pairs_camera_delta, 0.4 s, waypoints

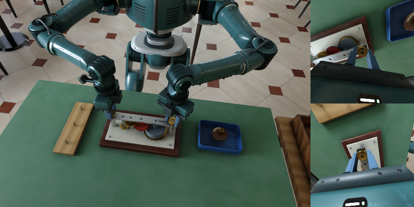R -159 32 760, -3 62 78, 18 -76 62, 28. L 62 59 746, -3 63 78, 78 50 -37, 29. Base. Camera 1586, 3 -63 -78

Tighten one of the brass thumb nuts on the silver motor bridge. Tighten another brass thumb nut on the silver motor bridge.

R: rotation rx=+0.3 ry=-6.8 rz=-8.4 grip=+11 | L: position x=-1 y=+0 z=+0 rotation rx=+0.3 ry=-6.9 rz=-8.6 grip=+10 | base forward=+0 left=+0 turn_left=+0.0
